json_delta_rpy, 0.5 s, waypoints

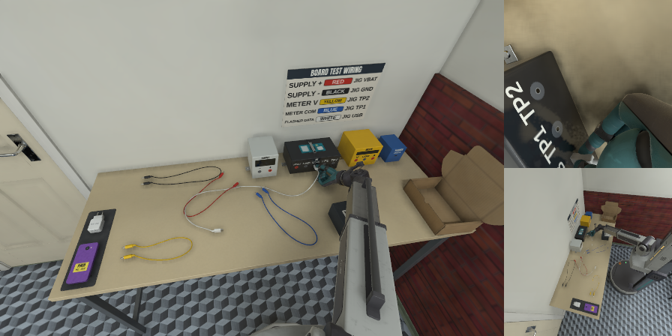R 812 -139 47, 75 65 3, 7 -3 -100, 0, tips 15 42 121, 17 59 122, 7 32 70, -8 29 64, -17 31 57. Base. Head 0 46. Camera 33 170 849, 69 0 -72, 0 -100 0

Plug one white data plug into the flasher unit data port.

{"arm": {"position": {"x": 0.2, "y": 0.2, "z": 0.0}, "rotation": {"roll": 0.0, "pitch": -0.3, "yaw": 0.0}, "thumb": {"thumb_x": -0.3, "thumb_y": -0.5, "thumb_z": -0.3}, "index": {"index_x": 1.2, "index_y": 0.7, "index_z": 0.3}, "middle": {"middle_x": 0.0, "middle_y": -0.2, "middle_z": 0.1}, "ring": {"ring_x": -0.1, "ring_y": 0.2, "ring_z": -0.7}, "little": {"little_x": -1.0, "little_y": 0.0, "little_z": 0.0}}, "base": {"forward": 0.0, "left": -0.1, "turn_left": 0.0}, "head": {"pan": -0.1, "tilt": 0.0}}
